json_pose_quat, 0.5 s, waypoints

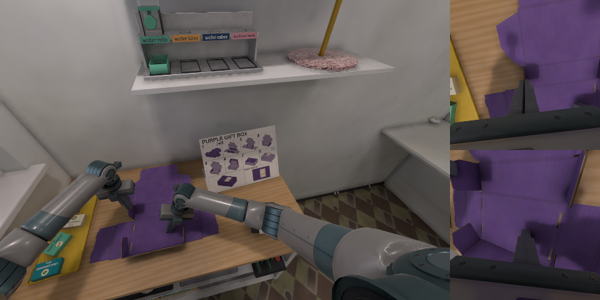R 543 113 15, 3 42 -91, -6 -91 -42, 0. L 674 268 81, 7 -1 -100, -7 -100 0, 2. Base. Camera 133 -24 819, 71 -22 -67, -30 -96 0
{"right": {"position": [0.543, 0.113, 0.015], "rotation": [0.215, -0.976, 0.033, -0.008], "gripper": 0.000}, "left": {"position": [0.674, 0.268, 0.081], "rotation": [0.001, 0.999, -0.036, 0.035], "gripper": 0.002}, "base": [0.000, 0.000, 0.000]}

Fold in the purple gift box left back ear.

{"right": {"position": [0.542, 0.111, 0.002], "rotation": [0.208, -0.978, 0.033, -0.006]}, "left": {"position": [0.612, 0.274, 0.077], "rotation": [0.007, 0.994, -0.035, 0.102], "gripper": 0.000}}
